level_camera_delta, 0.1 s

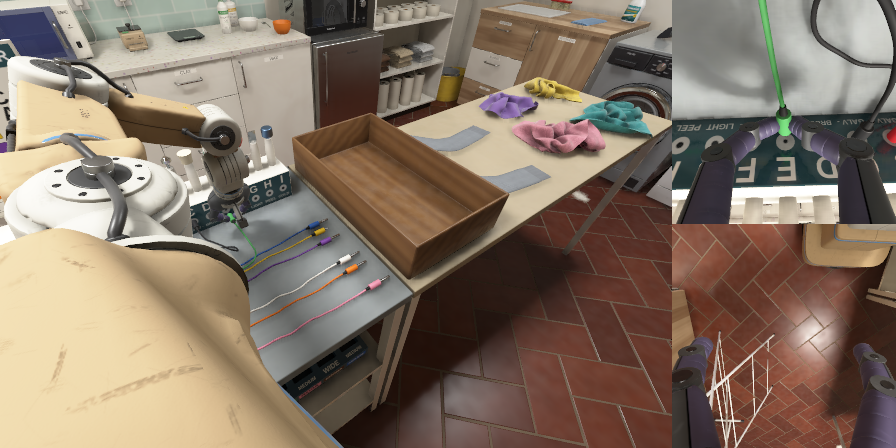R 496 336 -186, 0 100 0, -57 0 82, 126, tips 0 -74 146, 0 74 147. L -265 537 583, -26 89 38, -83 0 -56, 7, tips 0 12 145, 0 -11 146. Base. Head 55 44. Camera 588, 0 70 72, 100 0 0

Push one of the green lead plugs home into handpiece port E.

R500500500t500500500 L500501500500500500493t500491496i500516493 B500500500 E499500
